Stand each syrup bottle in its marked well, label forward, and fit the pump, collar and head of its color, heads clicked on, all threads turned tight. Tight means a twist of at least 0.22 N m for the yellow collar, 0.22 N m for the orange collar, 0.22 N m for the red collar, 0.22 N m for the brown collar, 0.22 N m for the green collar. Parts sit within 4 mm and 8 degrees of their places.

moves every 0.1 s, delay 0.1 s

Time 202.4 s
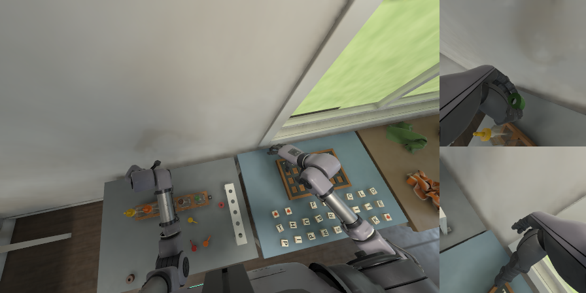C569 R572674301500600500440500580096t515488623i526605624m505606625r484606622l460602603e622626209 L410683286500600500591500458030t515478624i522433626m505433625r488458556l472460551e462652201

hold
B497498500
B492491500
B484481500
B477470500
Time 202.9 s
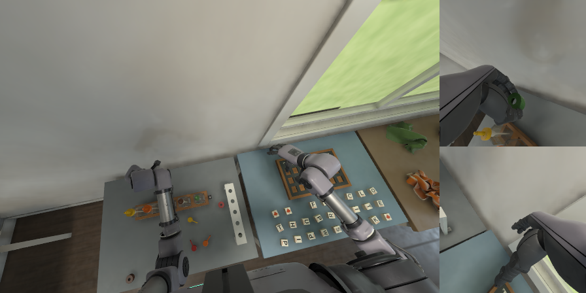C568 R574674300500600500440500580096t515488623i526605624m505606625r484606622l460602603e626627207 L411683285500600500591500458030t515478624i522433626m505433625r488458556l472460551e465652200

B470462500
B464455500
B460450500
B457447500
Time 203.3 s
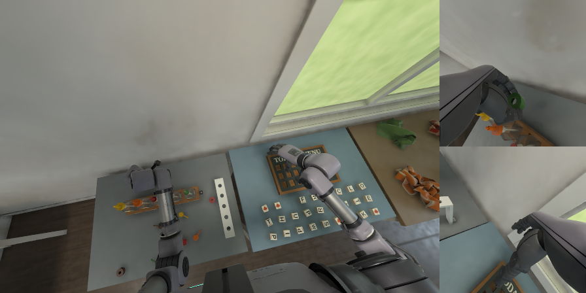C569 R578675294500600500441500580096t515488623i526605624m505606625r484606622l460602603e631628199 L415684279500600500591500458030t515478624i522433626m505433625r488458556l472460551e471653193

B457447500
B457448501
B460451501
B464456500
